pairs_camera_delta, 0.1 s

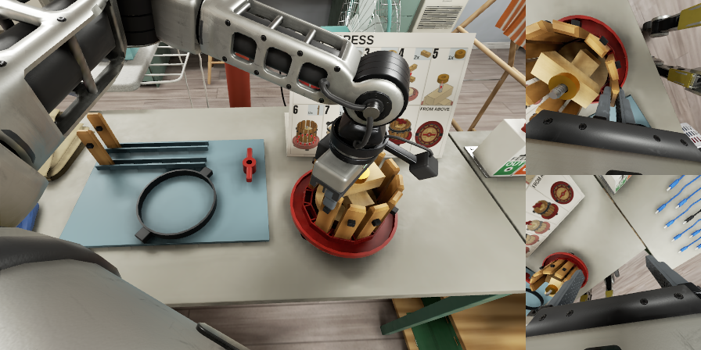R 472 -79 344, 0 62 78, 90 34 -27, 110. L 121 39 435, 0 62 78, -69 57 -45, 11. Base. Head 26 52. Camera 522, 0 -62 -78

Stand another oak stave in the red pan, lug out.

L: position x=+0 y=+3 z=+4 rotation rx=+0.1 ry=-0.1 rz=+0.0 grip=-11 | base forward=+0 left=+0 turn_left=+0.0
